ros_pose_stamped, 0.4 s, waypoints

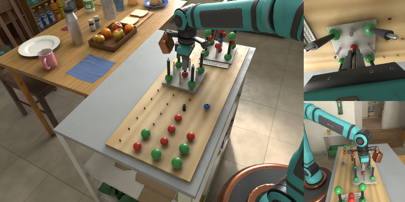R 593 -285 82, 0 0 -100, -9 100 0, 12. Camera 288 502 689, 39 -61 -69, -88 -47 -7
pose: {position: {x: 0.5930, y: -0.2853, z: 0.0823}, orientation: {x: -0.043, y: 0.999, z: 0.001, w: 0.001}}
gripper: {position: 0.0117}

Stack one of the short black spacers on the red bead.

pose: {position: {x: 0.5926, y: -0.2849, z: 0.0773}, orientation: {x: -0.043, y: 0.999, z: 0.001, w: 0.002}}
gripper: {position: 0.0002}
